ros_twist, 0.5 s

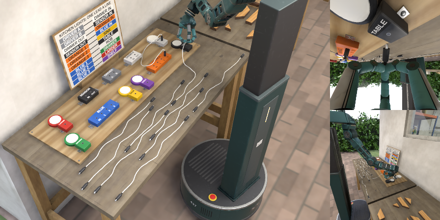R 437 -69 89, -56 51 -65, -81 -49 32, 0, tips 0 -7 136, 5 3 136, -6 3 136. Base. Camera -770 1224 1346, 51 -48 -71, -68 -74 1

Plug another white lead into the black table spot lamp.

twist: {linear: {x: 0.017, y: -0.015, z: -0.017}, angular: {x: 0.00, y: 0.00, z: 0.00}}
gripper: {position: 0.028}
thumb: {thumb_x: 0.000, thumb_y: 0.000, thumb_z: 0.000}
index: {index_x: 0.000, index_y: 0.000, index_z: 0.000}
middle: {middle_x: 0.000, middle_y: 0.000, middle_z: 0.000}
cmd_vel: {linear: {x: 0.000, y: 0.000}, angular: {z: 0.000}}
